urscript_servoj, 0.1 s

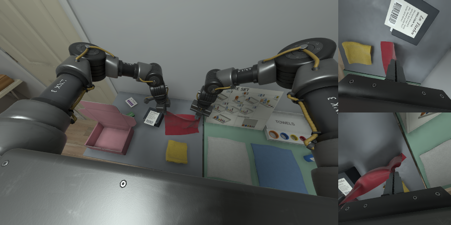R joints 95 11 -127 94 -51 3 10, 513 -110 179, -1 5 -100, -30 -95 -5, 2. L joints 87 16 -112 91 -59 -1 73, 518 92 180, -1 -15 -99, 100 -3 0, 2. Torso joints 900. Base. Head 8 56. Camera 121 11 783, 55 8 -83, 14 -99 0
servoj([1.6592, 0.1858, -2.2116, 1.6356, -0.8927, 0.0603, 0.1726]) # right
rq_move(251) # right
servoj([1.5196, 0.2712, -1.9541, 1.5866, -1.0346, -0.0102, 1.2788]) # left
rq_move(251) # left
set_torso([0.900])
set_base([0.000, 0.000, 0.0000])
set_head([0.1408, 0.9788])

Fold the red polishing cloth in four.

servoj([1.5990, 0.1554, -2.2241, 1.4775, -0.8768, 0.0957, 0.0140]) # right
rq_move(255) # right
servoj([1.4799, 0.2286, -1.9866, 1.4219, -0.9897, 0.0312, 1.1765]) # left
rq_move(255) # left
set_torso([0.898])
set_base([0.000, 0.000, -0.0002])
set_head([0.1392, 0.9788])
